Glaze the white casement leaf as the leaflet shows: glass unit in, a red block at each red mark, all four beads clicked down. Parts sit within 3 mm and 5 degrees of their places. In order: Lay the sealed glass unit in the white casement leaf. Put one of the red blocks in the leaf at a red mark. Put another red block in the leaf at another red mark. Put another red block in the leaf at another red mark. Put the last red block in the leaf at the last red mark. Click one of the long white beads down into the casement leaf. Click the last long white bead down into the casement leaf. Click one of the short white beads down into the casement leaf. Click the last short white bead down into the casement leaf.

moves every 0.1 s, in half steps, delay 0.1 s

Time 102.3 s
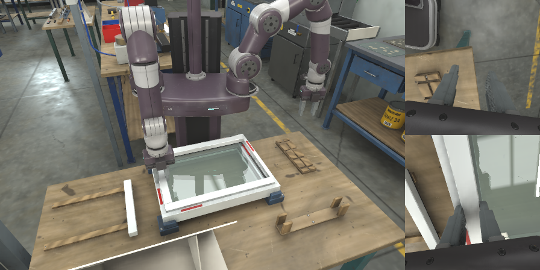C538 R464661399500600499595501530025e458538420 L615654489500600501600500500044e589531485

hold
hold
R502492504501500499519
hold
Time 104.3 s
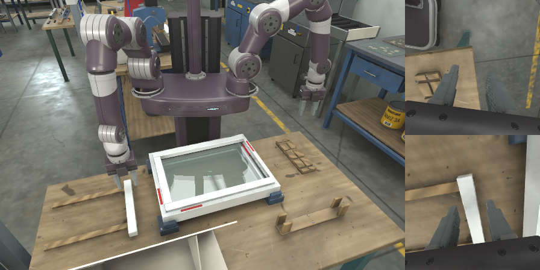C538 R433665396500600500595499530044e435542416 L615653489500600501600500500044e589531485

hold
hold
hold
hold
R497500500
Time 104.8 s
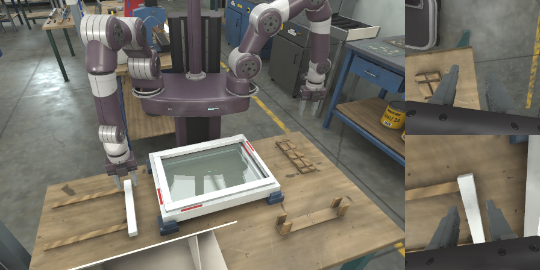C538 R433666396500600500595500530044e435542416 L615653490500600501600500500044e589531485

hold
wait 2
R506506473
R514512445
R518518433
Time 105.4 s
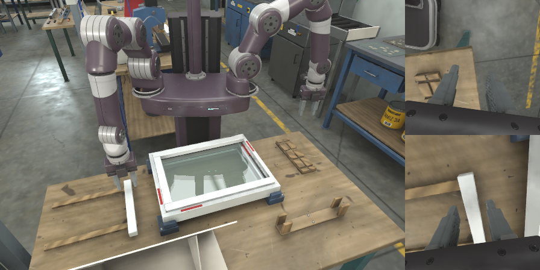C538 R433666394500600500595500530044e435543415 L615653490500600501600500500044e589531485

R516524434
R511526458500500500500
R503524484
R500514497
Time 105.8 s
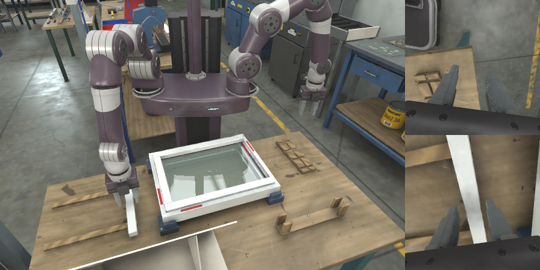C538 R437671382500600501595500530044e438550409 L615653489500600501600500500044e589531485

hold
hold
hold
hold
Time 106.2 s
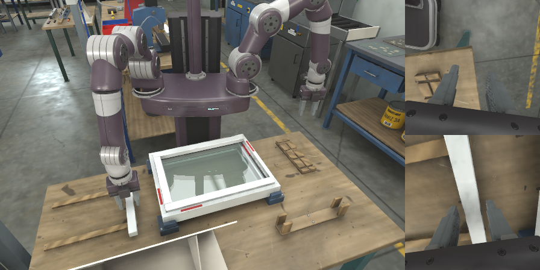C538 R437673381500600500595500530044e438552408 L615653490500600501600500500044e589531485

R497498500500500500460
R497498500500500500460
R499500501500500500465
R499500501
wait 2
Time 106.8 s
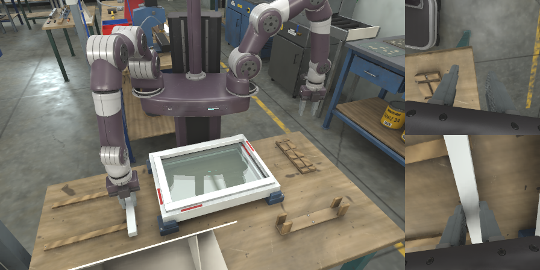C538 R437673381500600500595500530025e438552408 L615653490500600501600500500044e589531485

R500468503500498500500
R506436505500492500500
R531416520500468500500
R557410533500442500500
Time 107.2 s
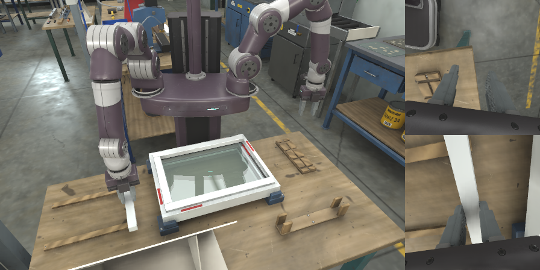C538 R438664382500600500594500535025e439547411 L615653489500600501600500500044e589531485

R576416541501426499500
R582430547503420500500
R584444547503416500500
R584458547501416499500
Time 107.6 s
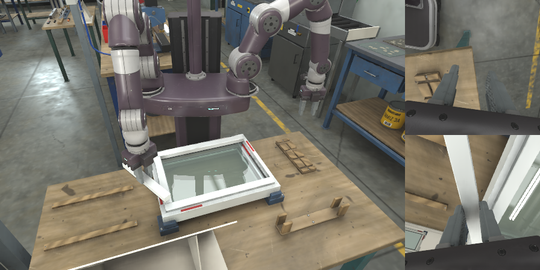C538 R455648391499600499562501579025e449532423 L615653490500600501600500500044e589531485

R587472547501416499500
R589486548503416500500
R592496548504416498500
R592502548503416497500
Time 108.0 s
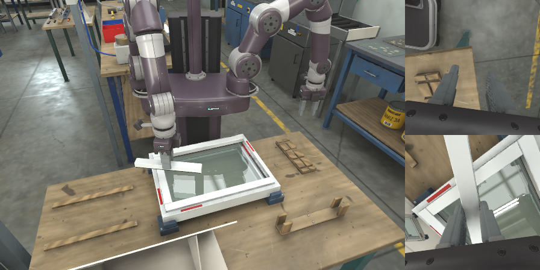C538 R473643401498600500505501600025e459526432 L615653490500600501600500500044e589531485

R590504546501416499500
R589502545501418499500
R590498546503418497500
R590494546503416497500
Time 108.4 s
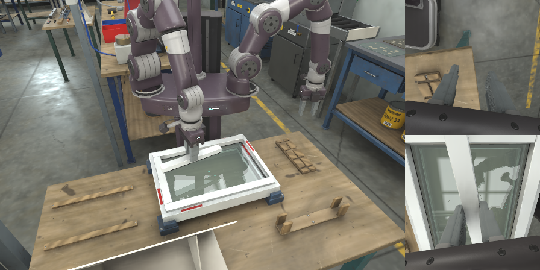C538 R493644410499600500447500585025e470526437 L615653490500600501600500500044e589531485

R592492548501416499500
R594492548501416499500
R596492549503416497500
R593496549503416497500
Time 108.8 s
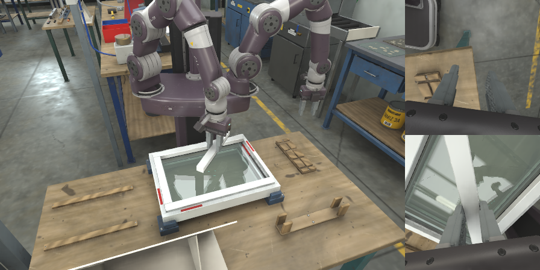C538 R512642420499600500408499538025e481527444 L615653490500600501600500500044e589531485

R587502541501418499500
R579508531501424499500
R557512517501442499500
R536512505500462497500
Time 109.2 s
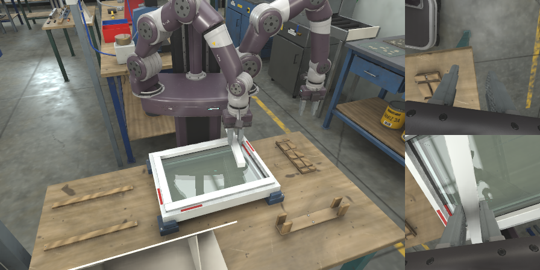C538 R530643428499600500402499482025e491532449 L615653490500600501600500500044e589531485

R516508501500480497500
hold
R497500500
hold
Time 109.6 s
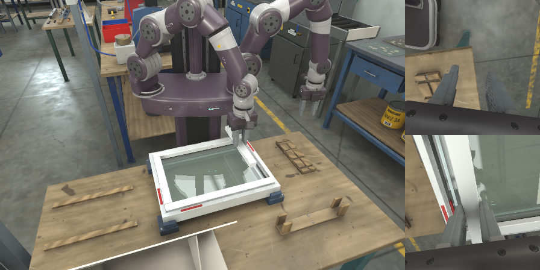C538 R533644429500600500405500470025e494534449 L615653490500600501600500500044e589531485

R500500500
R517510499504500501500
R535520500507500501500
R550530499509500502500
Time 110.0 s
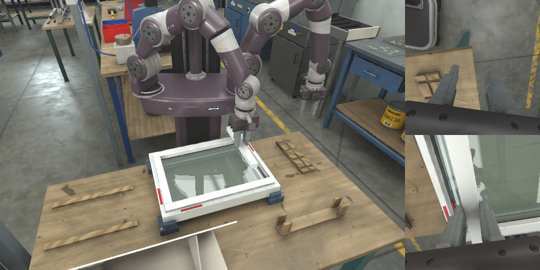C538 R536646429499600502405500470025e495535448 L615653490500600501600500500044e589531485

R555536499509500502500
R540536498
R520530496
R509518490
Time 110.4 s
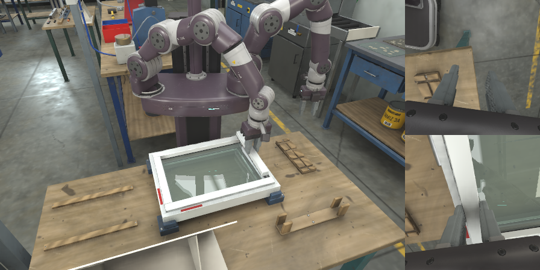C538 R546654428497600507405499470025e503546445 L615654490500600501600500500044e589531485

R506508484
R504512487493500496500
R501520496487500496500
R506522500490500496500
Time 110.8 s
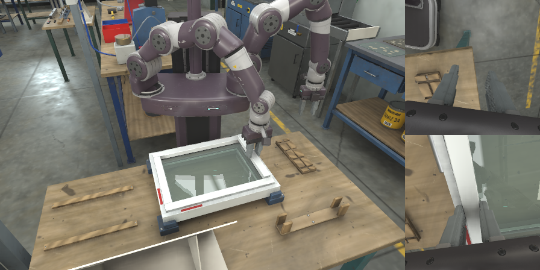C538 R547657427499600503405500470025e504549444 L615653490500600500600500500044e589531485

R506522503
R501516501
R497512500
hold
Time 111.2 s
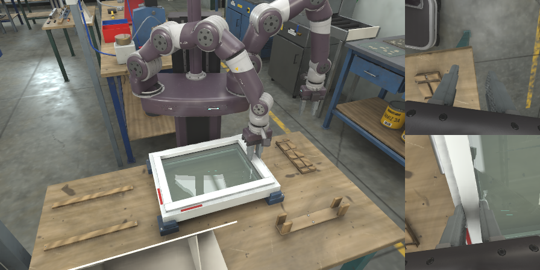C538 R548660427500600500405500470025e506551446 L615653490500600501600500500044e589531485

hold
hold
R497520500
R497526500
R497528500
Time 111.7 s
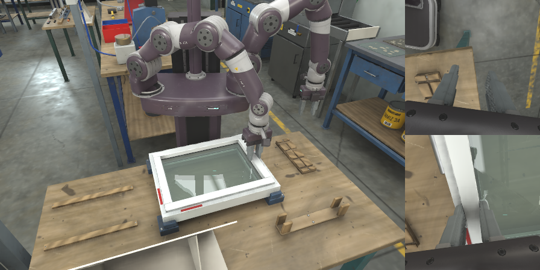C538 R548660427500600500405500470025e506551446 L615653490500600500600500500044e589531485

R497526500
R497510500
R497496500
R497494500
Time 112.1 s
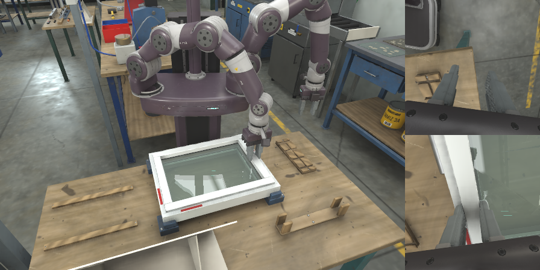C538 R548660427500600500405500470025e506551446 L615654490500600500600500500044e589531485

hold
hold
hold
R500494500500500500519
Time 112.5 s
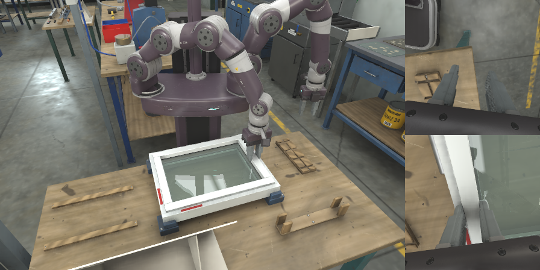C538 R548660427500600500405500470025e506551446 L615653490500600501600500500044e588531485

hold
R496496502
hold
R497494500
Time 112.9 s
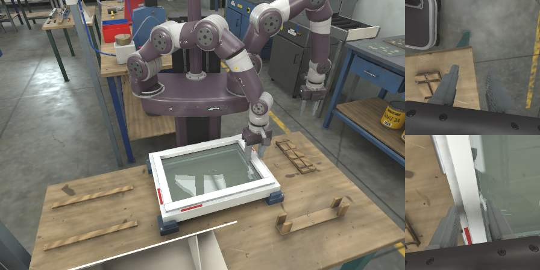C538 R548659427501600500405500470044e506550446 L615653490500600501600500500044e588531485

R499464499
R499428499
R497398500
R497386500501502501540
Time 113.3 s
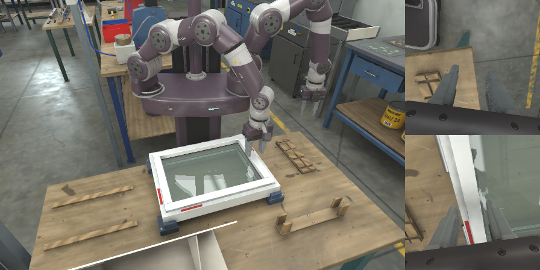C538 R548652427501600500405501470044e503545447 L615653490500600501600500500044e589531485

R497408500500502503540
R497442500500500503540
R497472500501500501514
R500490500500500500500
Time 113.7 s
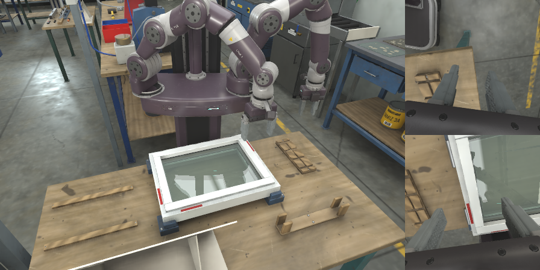C538 R548633427500600500404500470089e497535450 L615653490500600501600500500044e589531485

hold
R497500500
hold
hold
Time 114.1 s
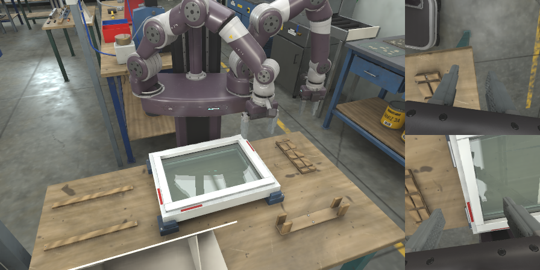C538 R548632427500600500404500470094e497535450 L615653490500600501600500500044e589531485

hold
hold
hold
hold
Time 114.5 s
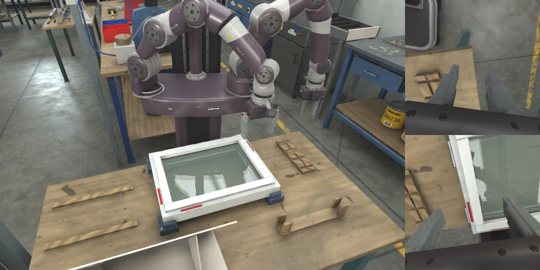C538 R548632427500600500404500470094e497535450 L615653490500600501600500500044e589531485

hold
hold
hold
hold
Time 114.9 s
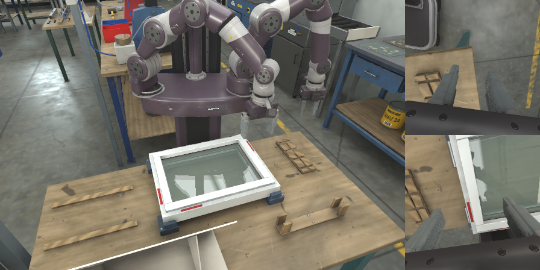C538 R548632427500600500404500470094e497535450 L615653490500600501600500500044e589531485

done
